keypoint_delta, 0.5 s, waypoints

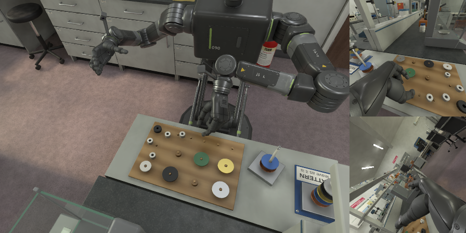R -252 469 643, 64 -15 -75, -76 -2 -65, 96, tips 15 -12 123, 21 106 124, 4 106 125, -13 107 122, -28 104 102. L 63 626 439, -52 84 -17, -27 2 96, 19, tips 15 -23 124, 16 -71 125, 6 -43 74, -10 -40 66, -21 -39 60. Base. Camera 1513, -4 78 62, 100 5 0

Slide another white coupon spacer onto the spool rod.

R500500500 L453530517500501520493501509t500500500i500501500m500500500r500500500l500500500 B500500500
